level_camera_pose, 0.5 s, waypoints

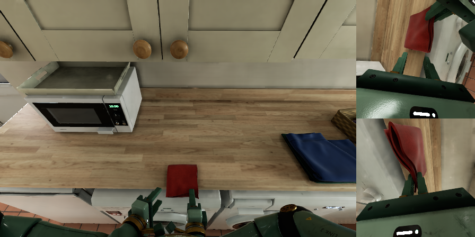R 56 656 202, 0 30 95, 0 -95 30, 10. L -75 606 176, 39 53 75, 0 82 -58, 43. Base. Head 0 46. Camera 1583, 0 72 70, 100 0 0
R514664301500530595500405530010 L481651294539553575500582442043 B500500500 E500500

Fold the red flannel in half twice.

R514664300500530595500405530005
